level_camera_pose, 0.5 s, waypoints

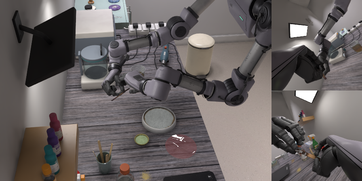R -80 942 1083, 45 51 -73, -76 -22 -62, 0, tips 16 34 109, 21 54 109, 5 45 64, -12 42 57, -28 40 52. L -32 878 1071, -42 83 36, 43 54 -73, 25, tips 15 -27 124, 22 -66 125, 5 -67 125, -12 -66 122, -32 -67 109. Base. Camera 1154, 0 64 77, 100 1 0
R480735521545551427424478438000t500500500i500500500m500500500r500500500l500500500 L492720518458583536543554427025t500500500i500500500m500500500r500500500l500500500 B500500500

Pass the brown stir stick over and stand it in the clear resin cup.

Rt501504498i500496498 L490722518457583536543554427014t500494499i500504499m500501499r500501500l500501500
